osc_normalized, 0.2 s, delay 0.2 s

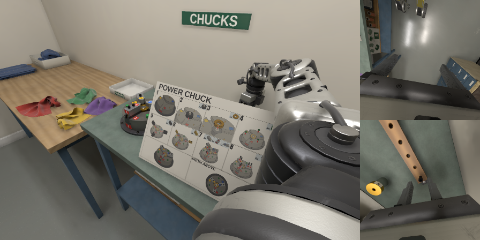R 232 -764 932, 0 0 -100, -26 -97 0, 37. L 357 188 1307, 0 0 -100, 0 100 0, 110. Base. Head -53 36. Camera 93 -70 1359, 49 -65 -58, -79 -61 0

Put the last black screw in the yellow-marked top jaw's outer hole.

[0.000, 0.000, -0.019, 0.000, 0.000, 0.000, 0.33, 0.000, 0.000, 0.000, 0.000, 0.000, 0.000, -1.00, 0.000, 0.000, 0.000, 0.000, 0.000]
